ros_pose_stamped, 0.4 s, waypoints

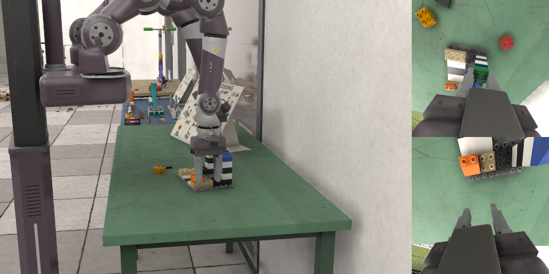R 336 -244 64, -1 0 -100, 100 2 -1, 48. L 425 -24 113, 1 0 -100, 100 2 1, 31. Base. Camera -101 -1500 480, 32 92 -22, 95 -33 0
right_pose: {position: {x: 0.3360, y: -0.2444, z: 0.0639}, orientation: {x: -0.699, y: -0.716, z: 0.003, w: 0.004}}
right_gripper: {position: 0.0475}
left_pose: {position: {x: 0.4253, y: -0.0242, z: 0.1126}, orientation: {x: 0.701, y: 0.713, z: 0.002, w: 0.003}}
left_gripper: {position: 0.0305}
base: {forward: 0.0000, left: 0.0000, turn_left: 0.000}

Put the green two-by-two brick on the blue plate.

right_pose: {position: {x: 0.3367, y: -0.2443, z: 0.0642}, orientation: {x: -0.699, y: -0.716, z: 0.003, w: 0.003}}
left_pose: {position: {x: 0.4250, y: -0.0223, z: 0.1137}, orientation: {x: 0.701, y: 0.713, z: 0.001, w: 0.003}}
left_gripper: {position: 0.0004}
base: {forward: 0.0000, left: -0.0001, turn_left: 0.000}
